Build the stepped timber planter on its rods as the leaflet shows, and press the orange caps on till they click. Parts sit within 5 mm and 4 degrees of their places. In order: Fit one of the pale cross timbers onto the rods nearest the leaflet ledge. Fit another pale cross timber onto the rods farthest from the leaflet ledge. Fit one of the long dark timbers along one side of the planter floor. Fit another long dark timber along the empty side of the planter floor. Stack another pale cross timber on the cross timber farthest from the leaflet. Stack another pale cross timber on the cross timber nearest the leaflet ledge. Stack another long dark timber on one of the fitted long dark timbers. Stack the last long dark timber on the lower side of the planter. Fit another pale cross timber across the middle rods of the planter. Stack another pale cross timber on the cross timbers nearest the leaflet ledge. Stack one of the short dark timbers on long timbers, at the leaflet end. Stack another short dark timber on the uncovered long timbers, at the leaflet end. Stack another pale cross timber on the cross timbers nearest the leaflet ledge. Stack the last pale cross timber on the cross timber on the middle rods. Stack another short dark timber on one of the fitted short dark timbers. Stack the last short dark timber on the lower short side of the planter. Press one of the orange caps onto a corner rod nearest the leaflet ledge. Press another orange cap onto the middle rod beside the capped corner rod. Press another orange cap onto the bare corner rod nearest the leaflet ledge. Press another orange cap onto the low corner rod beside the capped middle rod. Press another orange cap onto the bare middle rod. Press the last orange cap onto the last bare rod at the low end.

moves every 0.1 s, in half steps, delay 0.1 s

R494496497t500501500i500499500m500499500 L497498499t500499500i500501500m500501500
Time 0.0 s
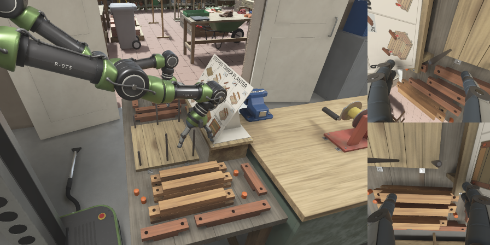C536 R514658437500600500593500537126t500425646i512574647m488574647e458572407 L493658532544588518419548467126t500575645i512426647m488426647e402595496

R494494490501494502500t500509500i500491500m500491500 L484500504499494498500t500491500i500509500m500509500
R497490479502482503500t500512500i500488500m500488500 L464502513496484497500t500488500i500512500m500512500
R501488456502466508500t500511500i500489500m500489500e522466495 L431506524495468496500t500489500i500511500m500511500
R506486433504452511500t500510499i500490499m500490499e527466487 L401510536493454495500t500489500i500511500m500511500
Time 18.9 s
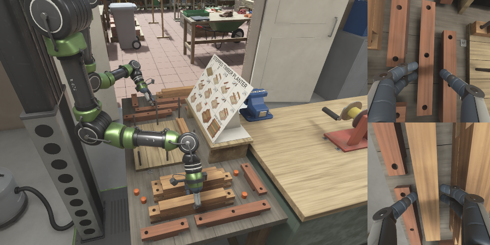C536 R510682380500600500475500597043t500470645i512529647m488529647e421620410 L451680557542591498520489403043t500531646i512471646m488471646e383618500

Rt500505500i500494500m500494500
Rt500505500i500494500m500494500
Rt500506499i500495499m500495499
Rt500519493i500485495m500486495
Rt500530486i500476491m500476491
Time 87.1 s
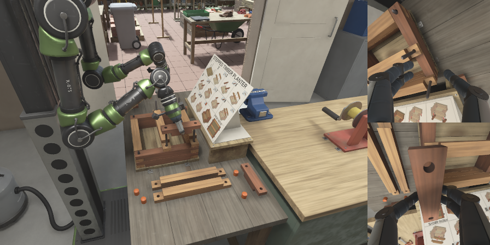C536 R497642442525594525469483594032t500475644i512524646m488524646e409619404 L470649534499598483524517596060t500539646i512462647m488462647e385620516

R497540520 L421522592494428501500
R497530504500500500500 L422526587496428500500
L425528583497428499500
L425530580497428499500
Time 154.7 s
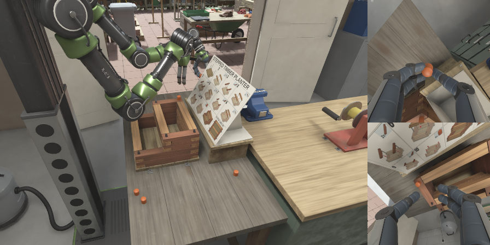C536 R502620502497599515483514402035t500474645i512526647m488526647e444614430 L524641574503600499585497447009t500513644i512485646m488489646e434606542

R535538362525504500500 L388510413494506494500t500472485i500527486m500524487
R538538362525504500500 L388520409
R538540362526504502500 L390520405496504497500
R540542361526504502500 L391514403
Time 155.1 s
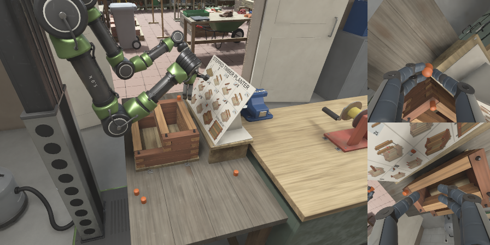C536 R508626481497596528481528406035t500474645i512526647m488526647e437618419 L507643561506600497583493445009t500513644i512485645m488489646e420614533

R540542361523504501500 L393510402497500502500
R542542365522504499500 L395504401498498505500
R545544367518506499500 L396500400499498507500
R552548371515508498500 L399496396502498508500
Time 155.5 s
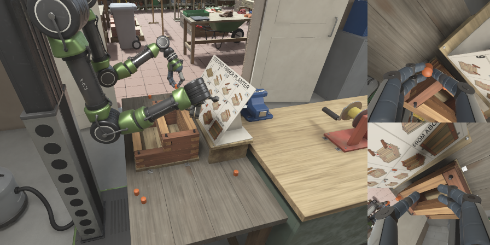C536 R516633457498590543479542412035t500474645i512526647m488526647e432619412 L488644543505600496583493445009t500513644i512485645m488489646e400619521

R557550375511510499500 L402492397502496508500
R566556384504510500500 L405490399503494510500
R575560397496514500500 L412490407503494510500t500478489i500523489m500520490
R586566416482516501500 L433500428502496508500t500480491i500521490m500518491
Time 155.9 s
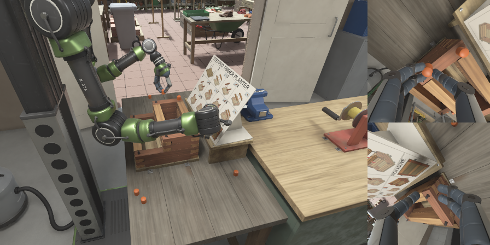C536 R527643435501587549474548416035t500474645i512526647m488526647e437618408 L471643525500600498585499448009t500513644i512485645m488489646e380619513

R596572438469520501500 L454512450501496506500t500481492m500517492
R605574467456522504500 L475514475t500482492i500520491
R605576492448524506500 Lt500481491
R596578508451522507500 L497502499498500501500
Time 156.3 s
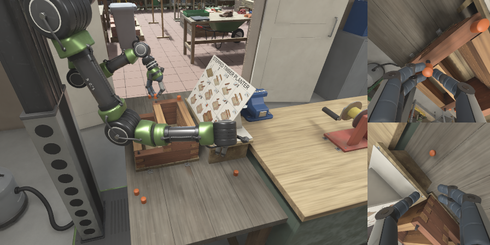C536 R544656424503595532463531413035t500474645i512526647m488526647e449615405 L463645516497600499586502449009t500514644i512485645m488489646e369617514

R578580514456520506500 L498500501
R560580513464516506500
R543578511472512504500
R527574508482506501500
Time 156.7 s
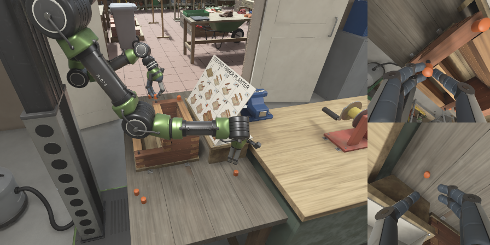C536 R558671425500600508452507413035t500474645i512526647m488526647e462610408 L463645516497600498586502449009t500514644i512485645m488489646e369617514

R517570506488504500500
R509558504
R504546503
R499528503
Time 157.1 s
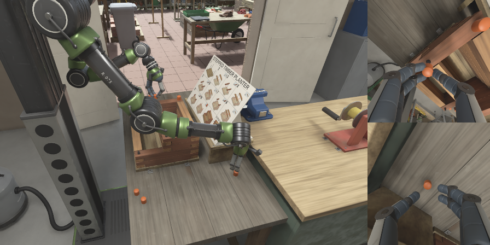C536 R562684426500600501449501414035t500474645i512526647m488526647e469606410 L463645516497600498586502449009t500514644i512485645m488489646e369617514

R498512501
hold
hold
R498498501498500501500
hold
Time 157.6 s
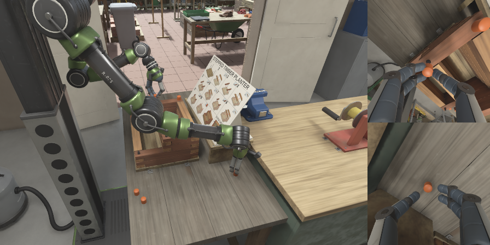C536 R562686426500600501450500414035t500474645i512526647m488526647e470606410 L463645516497600498586502449009t500514644i512485645m488489646e369617514

L498500501
R497498499 L499502503
hold
hold
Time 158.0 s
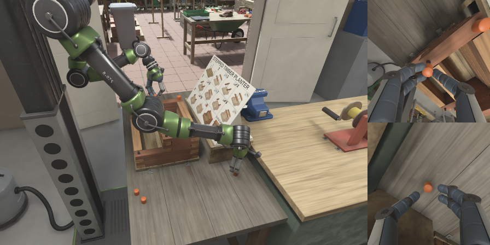C536 R562686426500600500450500414035t500474645i512526647m488526647e470605410 L463645516497600498586502449009t500514644i512485645m488489646e369617513

hold
R499516503t500503501i500496500m500495500 L497506499
R501532506501502497500t500504501i500495500m500494500 L497516499499500503500
R501540506t500505500i500495500 L497522499
R499536503t500506500i500495500m500494500 L497524499
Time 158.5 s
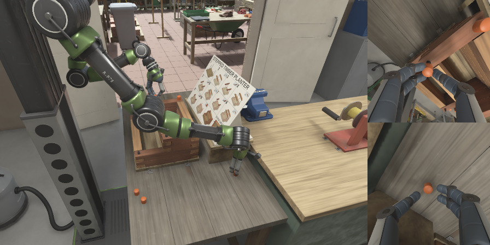C536 R562690426500600500449500414029t500476646i512522647m488522647e472604410 L463647516496600498586503449009t500514644i512485645m488489646e369617513

R500522500t500506500i500495500m500494500 L497528499
Rt500505500i500495500m500494500 L497534499
Rt500506500i500495500m500494500 L497534499
Rt500506500i500495500m500494500 L496532500t500480491i500521490
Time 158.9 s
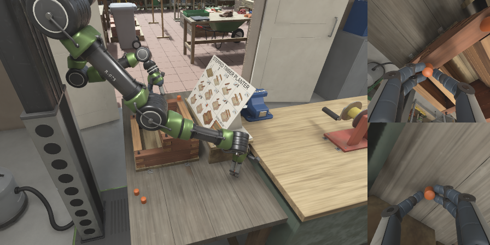C536 R562694426501600500449501414017t500483646i512517647m488516647e474603411 L464652516496600498586503449009t500514644i512485645m488489646e368616513

R498500501t500500499i500495500m500499500 L496532500t500474486i500520492m500520491
Rt500503499i500499500m500497499 L497528502t500472484i500523491m500522489
Rt500515494i500491496m500487495 L497518502t500471482i500524490m500523488
Rt500527486i500482491m500479490 L497508502t500472483
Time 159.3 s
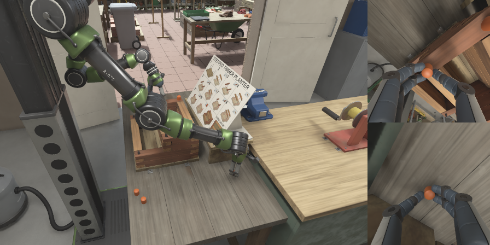C536 R562694426501600500449501414014t500484646i512514647m488515648e474603411 L464652516497600498586502449008t500513643i512485644m488489645e368616513

Rm500479490 L497500502
Rt500525486i500481491m500478489 L497492502
Rt500527485i500478490m500475488 L497492502
Rt500529483i500476488m500473486
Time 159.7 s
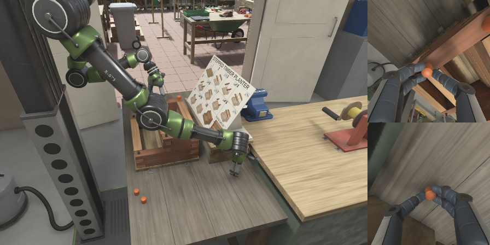C536 R562694426501600500449500414010t500487644i512513646m488514647e474603411 L464652516495600498586503449009t500513643i512485645m488489645e368617513

Rt500531482i500475487m500472486
R496498500t500528484i500476489m500473487
Rt500523488i500481491m500478490
R496494500t500522489i500482492m500479490 Lt500478489i500519493m500518492
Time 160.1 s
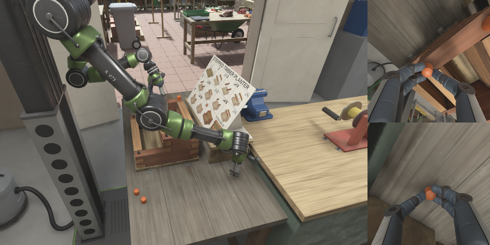C536 R562694426501600500449501414009t500487644i512513646m488514647e473603410 L464652516495600498586503449009t500513643i512485645m488489645e368617513

R495474498501500502500 L497492502t500492497i500507498m500506498
R492448498504500503500 L497490502t500501500i500499500m500499500
R478416489508502507500 L497490502t500502500i500498500m500498500
R459396479518502513500 L498486501t500502499i500497499m500497499
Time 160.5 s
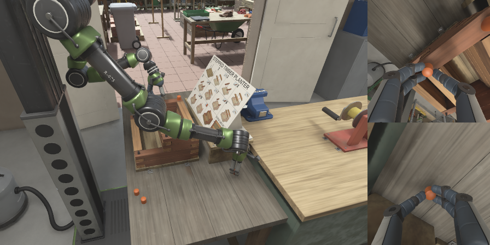C536 R562690426500600501449501414010t500487644i512513646m488514647e471605410 L463651516495600498586503449012t500515644i512484646m488488646e368617513

R433390466530504522500t500525487i500479490m500476489 L497474499t500503499i500496499m500497499
R411396460539506529500t500528485i500477489m500474487 L496458505t500510501i500492501m500488500
R395402471536506528500t500530482i500474487m500471485 L491442525t500509502
R387406494529504523500 L485440552
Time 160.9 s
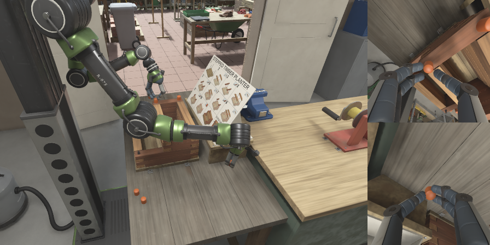C536 R549670421487597520445510417009t500487644i512513646m488514647e460611405 L463646517496600498586503449026t500522644i512478646m488480646e370617513

R387410531514500513500 L478482581501500502500t500503501m500496501
R390416561499498503500 L472534602i500498500
R397422591484496493500 L469574613503502501500
R407430609475496484500 L466586617
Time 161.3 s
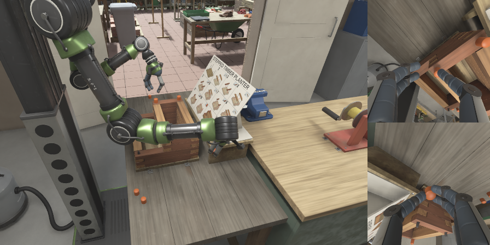C536 R530654426482595526444512418009t500487644i512513646m488514647e443617408 L460644531495600498586504449035t500526646i512475646m488474647e373617507

R420438620468494479500 L467586619
R432450617467494477500 L467580621
R448474595472496479500 L468576623503500498500
R464496568480498484500t500525487i500478489m500475488 L466572624
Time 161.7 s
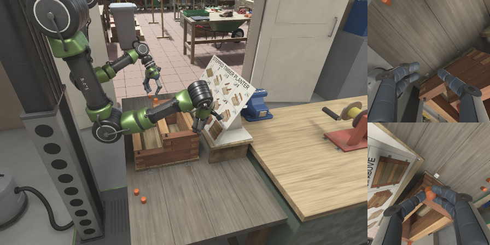C536 R517644446494600506448502415009t500487644i512513646m488514647e430619413 L454659552495600499586503449035t500527646i512474646m488474647e380618505

R479506537t500521490i500481491m500478490 L465566627503500498500
L466562629503500496500
R497502502 L465558631
L463554632503500496500
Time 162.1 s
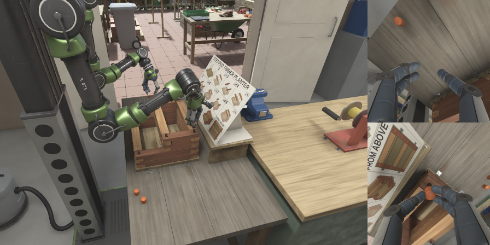C536 R513644453500600499449499414010t500487645i512513646m488514647e428619413 L449670572497600499586502449035t500527646i512474646m488474647e388619510

L464548630501500497500
L467546621501500497500
L474542594501500497500
L483540560
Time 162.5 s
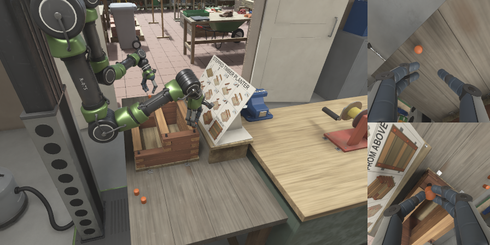C536 R513645453500600500449500414010t500487645i512513646m488514647e428619413 L443680596499600499586500449035t500527646i512474646m488474647e396619525

L490526528
hold
hold
hold
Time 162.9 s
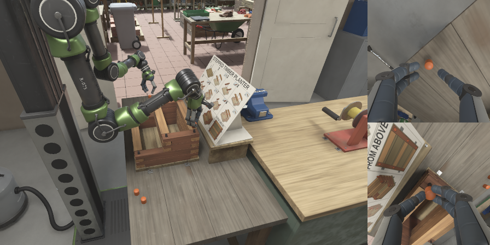C536 R513645453500600500449500414010t500487645i512513646m488514647e428619413 L441685604500600499586499449035t500527646i512474646m488474647e398618532

L499498498
hold
hold
R499508498500498500500 L501518497t500495500i500504501m500506500
R501518497 L501536497502498499500
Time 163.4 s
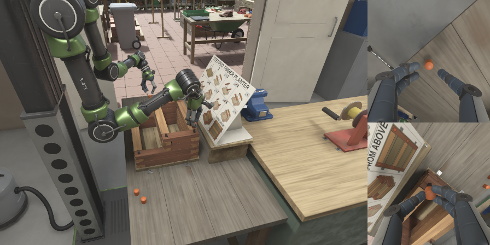C536 R513645453499600500449500414010t500487645i512513646m488514647e428619413 L441686604500600499586500449035t500526646i512474646m488474647e398618532

R501524497 L500544496t500495500i500505500m500506500
R499524498 L501540497t500495500i500506500m500506500
R499528498 L499524498t500495500i500506500m500506500
R498534497 L499512498t500495500i500505500m500506500
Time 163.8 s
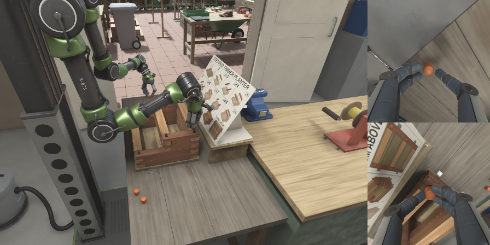C536 R514648453499600500449499414010t500487645i512513646m488514647e427620413 L441692604500600500586500449024t500521646i512479647m488480647e398618533

R498534497500500500500 Lt500495500i500506500m500506500
R496534497t500522489i500480490m500477489 Lt500497500i500506500m500503500
R496534497t500528485i500479491m500476489 Lt500500499i500506500m500500499
R498530497499500503500t500530482i500477489m500474487 Lt500498499i500501499m500503499
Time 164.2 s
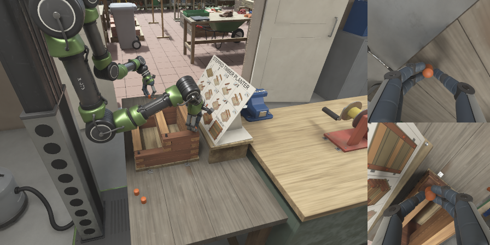C536 R514652453500600500449500414009t500487644i512513645m488513646e426619412 L441694604501600500586499449014t500517646i512486647m488485647e398618533

R498520497t500531481i500476489m500473487 Lt500485494i500509496m500512496
R498508497 Lt500475488i500516492m500519492
R498500497 Lt500475487i500518492m500520491
R498494497 Lt500477489m500521491
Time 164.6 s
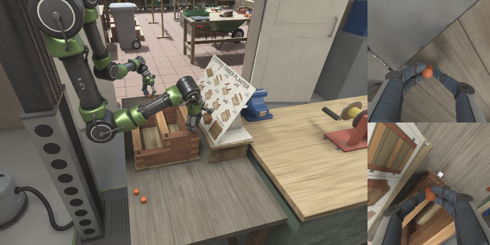C536 R514651453499600499449499414009t500487644i512513645m488514646e427620412 L441694604501600500586500449010t500514644i512487646m488486647e398618533

R496494497 Li500518492
R496494497
hold
hold
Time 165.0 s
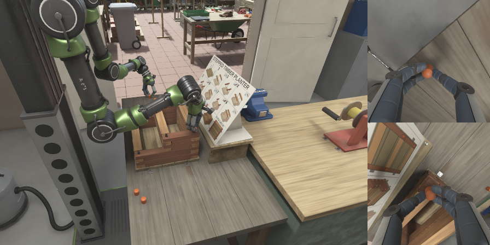C536 R514651453499600499449498414009t500487644i512513646m488514646e427620412 L441694604500600500586500449010t500514644i512487646m488486647e398618533

hold
hold
L498498497
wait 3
R498494497t500524488i500481492m500479491 L496474497
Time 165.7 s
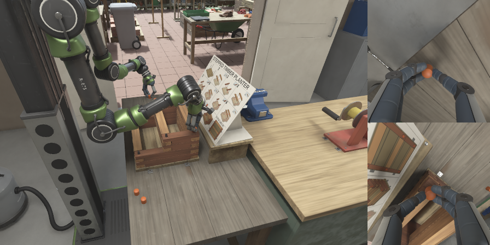C536 R514651453499600499449499414009t500487644i512513646m488514646e427620412 L441694603500600500586500449010t500514644i512487646m488486647e398618533

R498492497t500509497i500493498m500492498 L496448497
R498490497t500499500i500501500m500501500 L499414498
R498486497t500498500i500502500m500502500 L500394496
R498470497t500498499i500503499m500503499 L502380492501500502500t500477489i500519491m500523489
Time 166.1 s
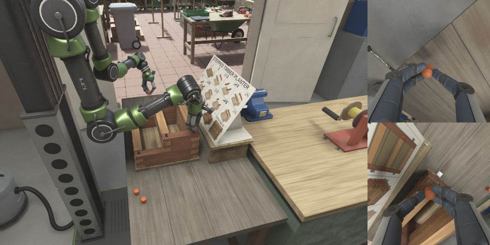C536 R514650453499600499449499414014t500484645i512515646m488516647e427620412 L441681603501600500586500449010t500514644i512487646m488486647e397619531

R497452495t500497499i500504499m500504499 L508376482504498503500t500474486i500522489m500526487
R492428482506502499500t500491500i500509500m500510500 L521380463508494507500t500472484i500524488m500528486
R484418463517504497500t500491501i500509501 L536388441515490510500t500470483i500525487m500529485
R471462431530506497500t500493501 L551406415521486513500
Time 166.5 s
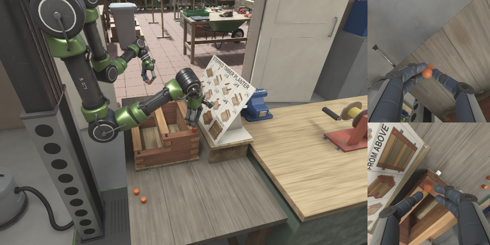C536 R513641451500600502449501414026t500479644i512521646m488522647e428619413 L443663600498600504587504451009t500513644i512488646m488486647e397619528

R459524406540506494500t500496501 L562424393526484518500
R452576392543508495500 L562444377526484518500
R450596393542508493500i500501500 L556458366523484517500t500475487i500521490m500525488
R447604397537508493500 L539472360517488514500t500478489i500519491m500523489
